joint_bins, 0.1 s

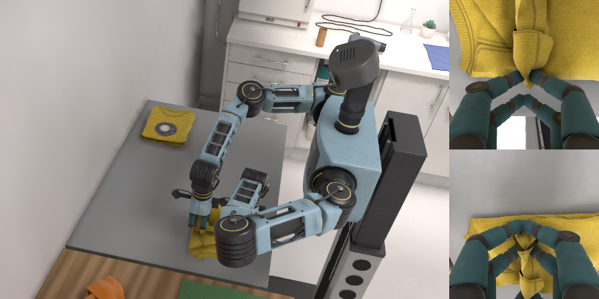R joints 92 -10 -109 71 -82 73 -10, 417 121 41, 0 0 -100, 0 -100 0, 0, tips 19 -7 128, 19 2 127, -19 10 130, -19 -8 129. L joints 93 44 -113 140 -106 75 8, 275 117 42, 0 0 -100, 0 -100 0, 1, tips 19 11 129, 19 -6 128, -19 -5 128, -19 4 128. Torso joints 712. Base. Camera 274 1063 1152, 8 -76 -64, -98 -18 10

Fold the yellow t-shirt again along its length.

128 128 128 128 128 128 128 0 128 128 128 128 128 128 128 128 128 128 128 128 128 128 128 128 128 128 128 0 128 128 128 128 128 128 128 128 128 128 128 128 128 128 128 128
